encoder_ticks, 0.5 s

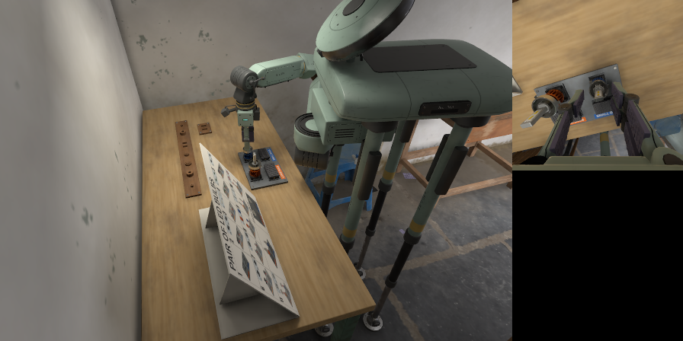R joints 111 110 -55 138 -51 96 41, 440 -135 974, 0 0 -100, -9 -100 0, 45. Torso joints 600. Base. Camera 441 821 1657, -2 -76 -65, -100 5 -3
3312,3298,1420,3621,1468,3137,2512,45,600,0,0,2048

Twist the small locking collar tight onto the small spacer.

3237,3307,1548,3481,1554,3297,2550,85,600,0,0,2048
